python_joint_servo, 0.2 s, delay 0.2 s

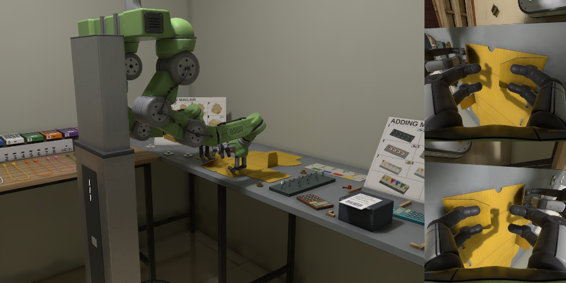R joints 2 -37 83 50 79 -117 -48, 432 -50 47, 0 64 -77, 1 77 64, 45, tips 18 -31 131, 18 30 131, -18 30 131, -18 -31 131. L joints 2 -26 60 70 87 -128 -37, 432 47 47, -1 -64 -77, 1 77 -64, 45, tips 18 31 131, 18 -30 131, -18 -30 131, -18 31 131. Torso joints 686. Base. Camera -642 -1294 510, 61 77 -22, 78 -62 -1
right.servo_j([0.035, -0.653, 1.449, 0.875, 1.380, -2.048, -0.840])
right.gripper.move(0.045)
right.move_thumb(0.018, -0.031, 0.131)
right.move_index(0.018, 0.030, 0.131)
right.move_middle(-0.018, 0.030, 0.131)
right.move_ring(-0.018, -0.031, 0.131)
left.servo_j([0.028, -0.459, 1.053, 1.217, 1.510, -2.236, -0.647])
left.gripper.move(0.045)
left.move_thumb(0.018, 0.031, 0.131)
left.move_index(0.018, -0.030, 0.131)
left.move_middle(-0.018, -0.030, 0.131)
left.move_ring(-0.018, 0.031, 0.131)
torso.move(0.686)
base.move(0.000, 0.000, 0.000)

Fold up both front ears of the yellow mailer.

right.servo_j([0.079, -0.635, 1.394, 0.855, 1.446, -2.012, -0.923])
right.gripper.move(0.046)
left.servo_j([0.072, -0.441, 0.997, 1.191, 1.563, -2.186, -0.735])
left.move_thumb(0.018, 0.031, 0.130)
left.move_ring(-0.018, 0.030, 0.130)
